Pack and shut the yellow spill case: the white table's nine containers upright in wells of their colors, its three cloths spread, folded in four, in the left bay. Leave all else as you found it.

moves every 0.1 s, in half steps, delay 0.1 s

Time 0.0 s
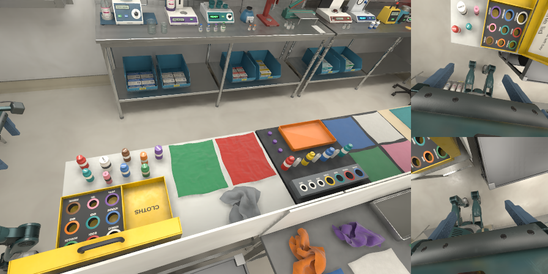C552 R361659243500600499522499403110e316628188 L375646339499600499523499403110e312627357

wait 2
B500502499
B500504498
B500506497
B500508496
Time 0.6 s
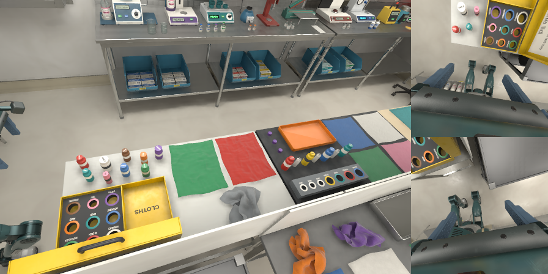C552 R360659244500600499522499402110e315628189 L375646340499600499522499403110e312627357

B500510495
B500512494
B500514494
B501516493
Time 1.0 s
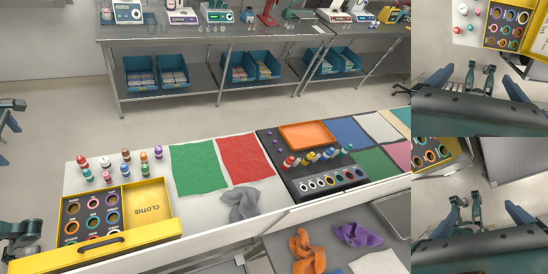C552 R359659247500600499521499402110e313628192 L375646343499600499521499402110e312627361

B501518492
B500519491
B500521490
B501523489
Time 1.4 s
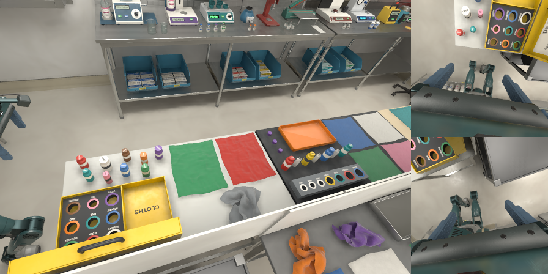C552 R356659252500600499518499402110e309628199 L375646348499600499518499402110e312627367

B501525488
B501526487
B500527487
B500529487
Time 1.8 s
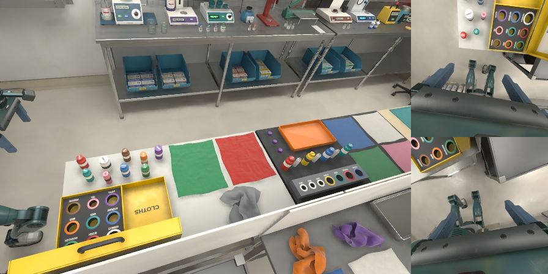C552 R353659260500600499514499401110e304628208 L375646354499600499515500401110e313627376

B501530486
B501532485
B501533484
B501534483
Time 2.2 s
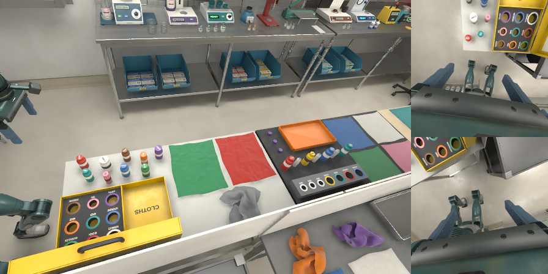C552 R349659269500600499510499401110e299628219 L375646363499600499510500401110e315627386

B501535483
B501536483
B501537483
B501538482
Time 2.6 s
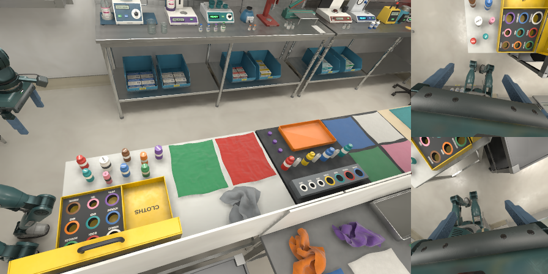C552 R345659280500600499505499400110e292628232 L376646372499600499505500400110e317627398

B501539482
B501539481
B501540481
B502540481
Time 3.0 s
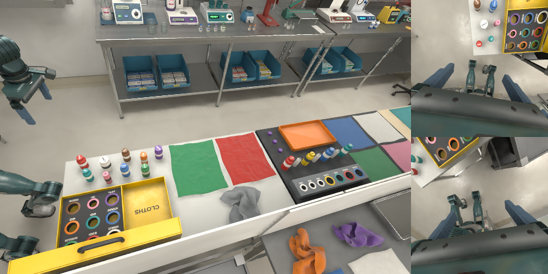C552 R342659292500600499499499400110e286628247 L378646382499600499500499400110e320627412

B502540481
B501541481
B501541480
B501541480
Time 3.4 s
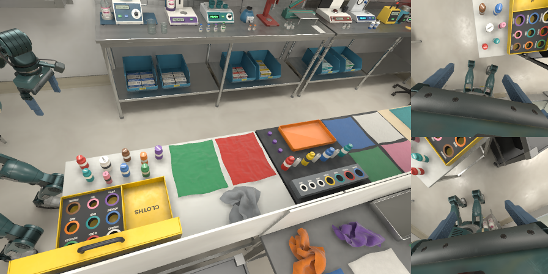C552 R339659305500600499494499400110e281628263 L380646393499600500494500400110e324627426

B501541481
B501541481
B502540481
B502540481
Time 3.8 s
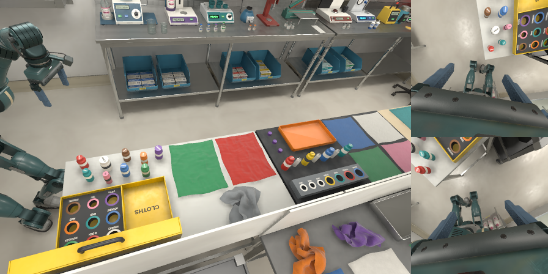C552 R337659318500600499488499401110e276628280 L383646404499600500488499401110e329627440

B501539481
B501539481
B501538482
B501538482
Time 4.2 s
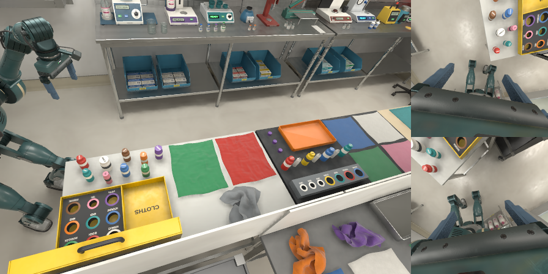C552 R335659331500600499482499402110e273628296 L387646413499600500482500402110e335627453

B501537482
B501536483
B501535484
B501534484
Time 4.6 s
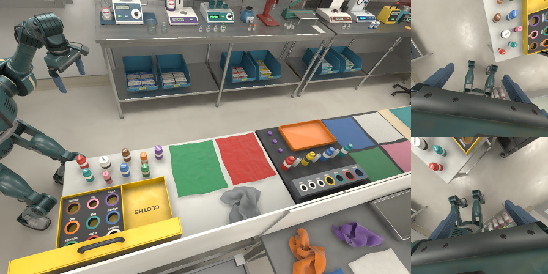C552 R335659343499600499477499403110e271628312 L391646423499600500477499403110e341627465

B501533484
B501531485
B501530486
B501528486
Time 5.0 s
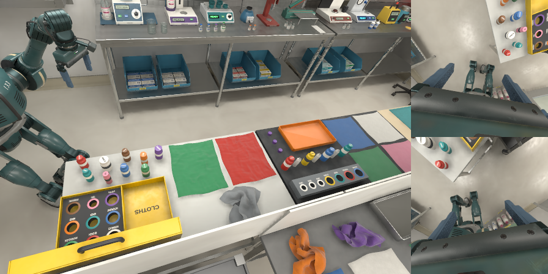C552 R335659352499600499473499404110e269628326 L394646429499600500473499404110e347627475

B500527487
B500526488
B500524489
B501522489
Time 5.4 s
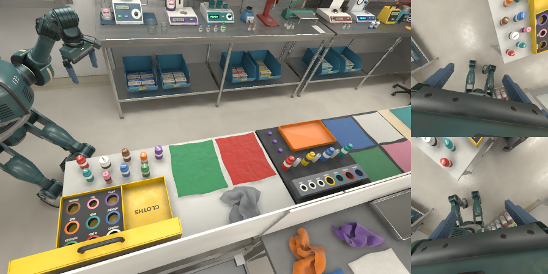C552 R335659362499600499469499405110e269628337 L397646437499600500469499405110e352627483

B501521490
B501519491
B500517492
B500515493
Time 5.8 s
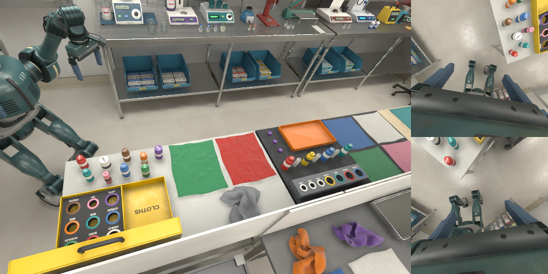C552 R336659368499600499466499406110e269628346 L400646441499600500466499406110e356627489

B500514494
B500512494
B500510495
B500507496
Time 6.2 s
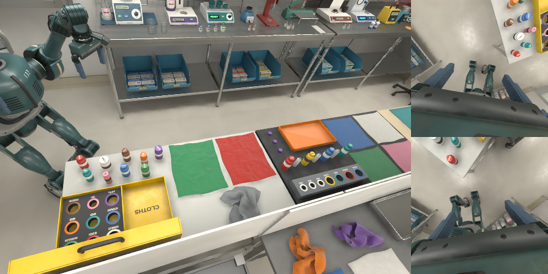C552 R336659373499600499464499407110e268628352 L402646444499600500464499407110e359627494

B500505498
B500504499
hold
B501501499
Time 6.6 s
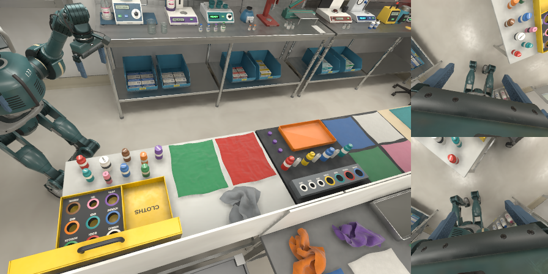C552 R336659374499600499464499407110e269628354 L403646446499600500464499407110e360627495

B501502498
B501504496
B502507495
B503509493
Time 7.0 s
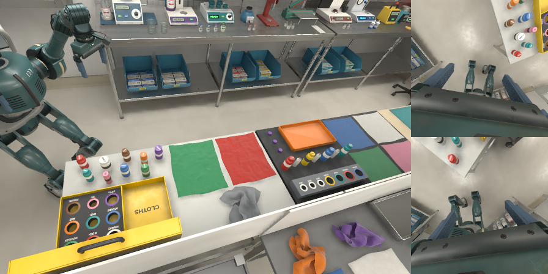C552 R337659375499600499463499407110e269628355 L403646446499600500463499407110e361627496

B504511492
B504513491
B505515489
B506517487
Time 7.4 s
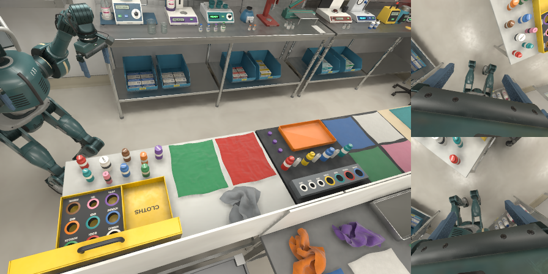C552 R338659377499600499460499408110e269628359 L406646447499600500461500408110e365627497

B506519486
B507520485
B508522484
B508524482
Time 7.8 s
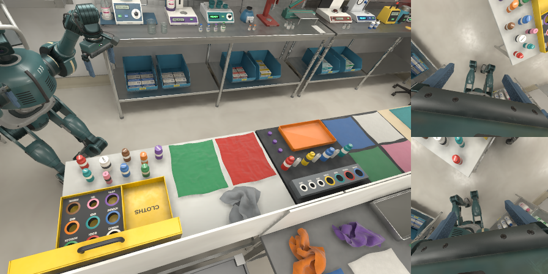C552 R340658382499600499456499410110e270628366 L411646448499600500457499410110e372627500

B509526481
B509527479
B510528478
B510530477
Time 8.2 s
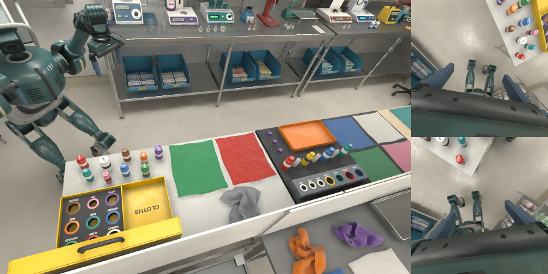C552 R343659387499600500451499413110e273628376 L418646449499600500451499413110e382627504

B511531477
B511533476
B512534475
B513535474
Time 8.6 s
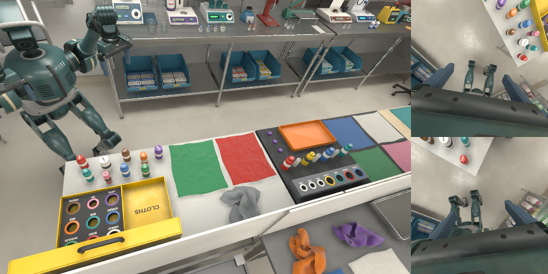C552 R347659394499600500445499416110e276628387 L427646450499600500445500416110e394627507

B513536473
B513537472
B513537471
B513538471
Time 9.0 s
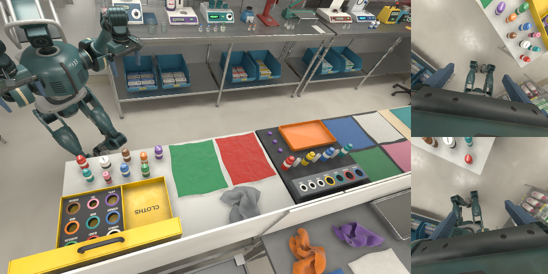C552 R352659401499600500438499421110e281628400 L436646451499600500439500421110e408627510

B514539471
B514540471
B514540470
B514540470
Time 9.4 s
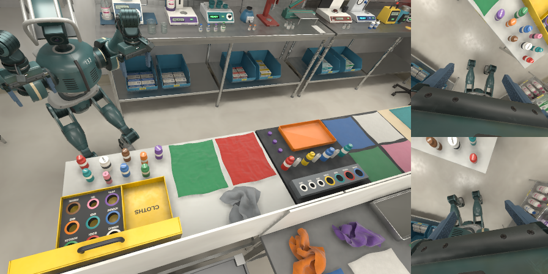C552 R359659408499600500432499427110e288628414 L447646450499600500432499427110e424627512

B514540470
B515540469
B515540469
B514540470
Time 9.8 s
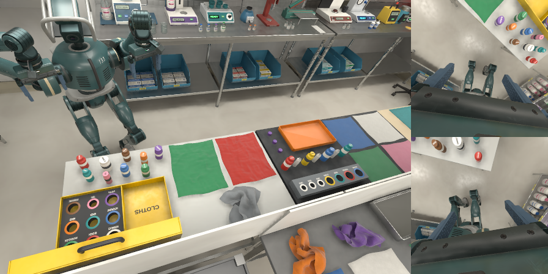C552 R366659415499600500425499434110e295628427 L458646449499600500425499434110e440627512

B514540470
B514540470
B514539471
B514539471
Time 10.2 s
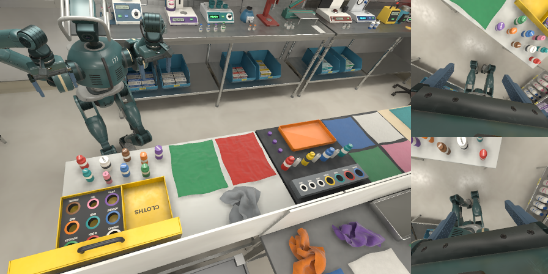C552 R374659421499600500419499441110e305628440 L468646446499600500420500441110e457627511

B513538471
B513537472
B513536473
B513536473
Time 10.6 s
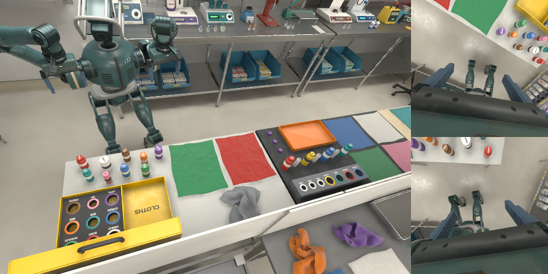C552 R382659427499600500415499448110e314628451 L478646443499600500415499448110e472627509

B512535474
B511533475
B511532476
B511531477
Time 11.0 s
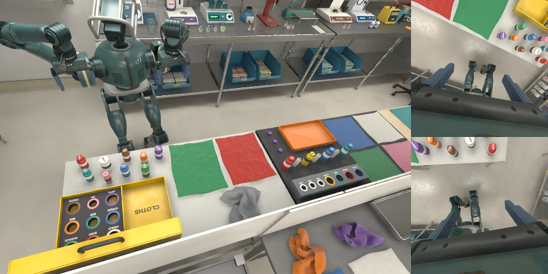C552 R389659431499600500411499455110e324628460 L486646440499600500411499455110e486627506

B510529478
B509527479
B509526480
B509525482
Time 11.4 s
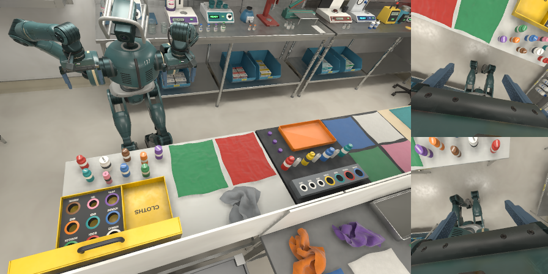C552 R395659433499600500408499460110e333628467 L492646437499600500408499460110e497627502

B508523483
B507521484
B506520485
B506518487
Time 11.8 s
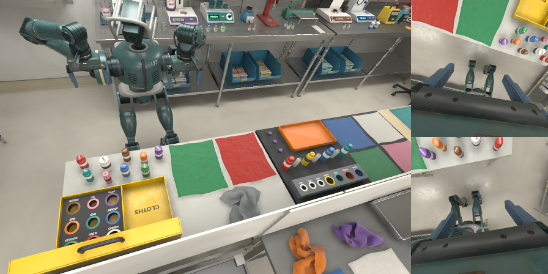C552 R401659435499600500406499466110e340628473 L498646433499600500406499465110e506627498

B506516489
B505513490
B504512491
B503510492
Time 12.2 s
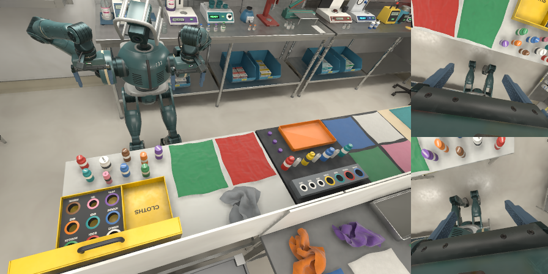C552 R404659436499600500405499469110e345628476 L502646431499600501405499469110e513627496

B502508494
B502505496
B501503498
hold
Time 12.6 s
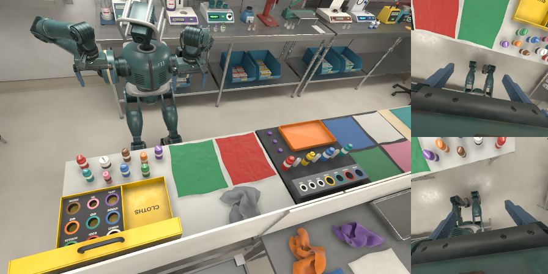C552 R406659437499600500404499470110e348628478 L503646430499600500405499470110e515627494

hold
hold
hold
hold
hold
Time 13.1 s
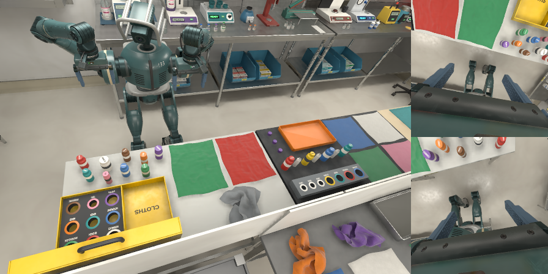C552 R406659437499600500404499470110e348628478 L503646430499600500405499470110e516627494

R500496500 L500496500
R500486500e500486500 L500486500e500486500
R500476500e500474500 L500476500e502474501
R500466500e498464499 L500466500e503464503
R500460500e500460500 L500460500e500460500
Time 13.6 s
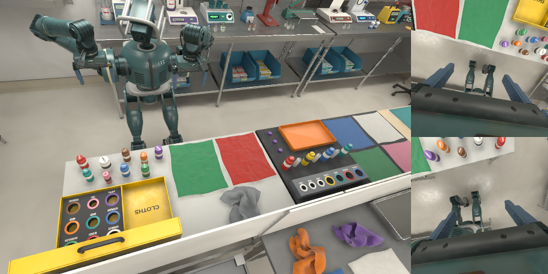C552 R406656437499600500404499470110e348625478 L503643430499600500405499470110e515625494

R500450500e502456501 L500450500e493458496
R500448500e504456501 L500450500e487456497
R500454500e502458501 L500454500e493458499
R500460500e500460500 L500460500e500458500
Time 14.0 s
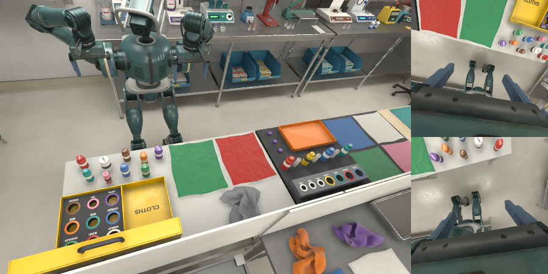C552 R406645437499600500404499470110e349615478 L503633430499600501405499470110e514616494

R500462500e500460500 L500460500e500458500
R500460500e500460500 L500458500e496458499
R500460500e500460500 L498460499e500460500
R500458500e500460500 L500460500e498458499
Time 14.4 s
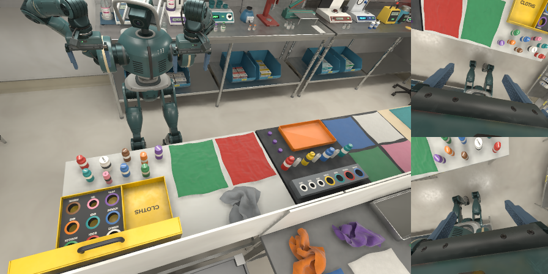C552 R406636437499600500404499470110e349607478 L503624430499600501405499470110e513607494

R500460500e500460500 L501460498e500460500
R500460500e500458500 L500458500e499458502
R500462500e499460502 L500460500e504460501
R500460500e500460500 L500460500e503460500
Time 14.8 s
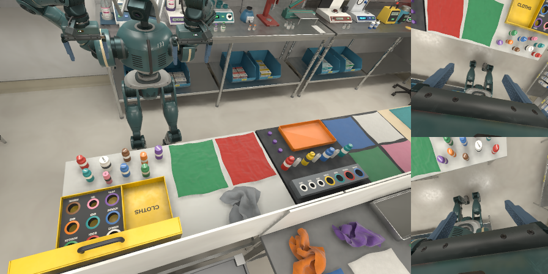C552 R406627437499600500404499470110e349598478 L503615430499600501405499470110e513598494

R500458500e500460500 L500460500e500458500
R500458500e500458500 L500458500e500458500
R500458500e500458500 L500456500e497458500
R500460500e500460500 L500460500e503460500
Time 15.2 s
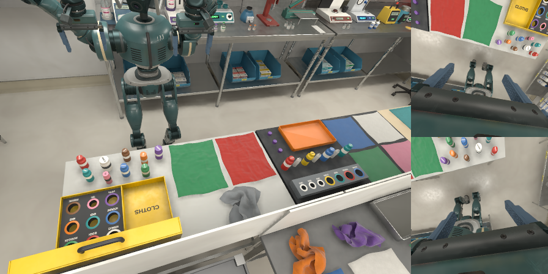C552 R406618437499600500404499470110e349589478 L503606430499600500405499470110e514589494

R500462500e500460500 L500462500e506460500
R500460500e500458500 L501460498e500458500
R500458500e500458500 L500458500e497456500
R500460500e498460499 L499460502e506460500
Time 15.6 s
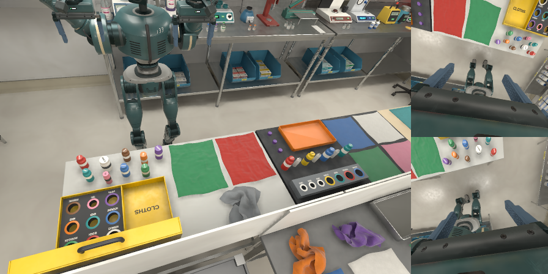C552 R406610437499600500404499470110e349580478 L503597430499600501405499470110e514580494

R500470500e496462499 L500470500e514462502
R500480500e496472499 L501482498e513470503
L501492498e506486502
hold
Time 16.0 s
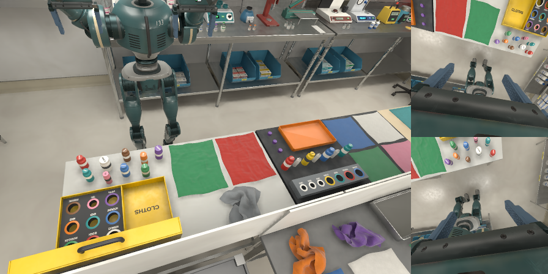C552 R406603437499600500404499470110e348572478 L503590430499600500405499470110e516572494

hold
hold
hold
hold
R502500501501502498500
